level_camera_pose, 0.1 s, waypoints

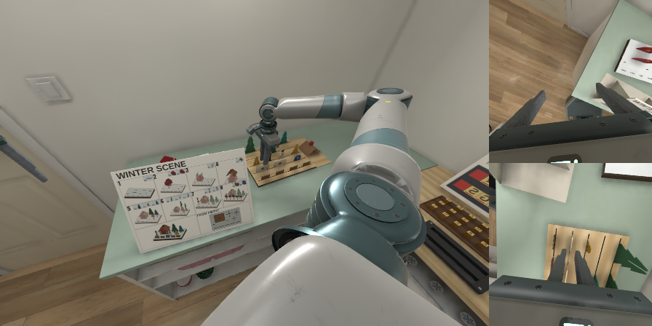R 95 543 576, 0 100 0, -39 0 92, 22. L -571 325 227, 0 100 -1, 61 1 79, 128. Base. Head -47 44. Camera 634, 0 70 72, 100 0 0
R524636394500600500461500592022 L357581307500600499561501579128 B500500500 E500500

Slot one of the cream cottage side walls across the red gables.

R523644394 L357581307500600500562500578128 E501500
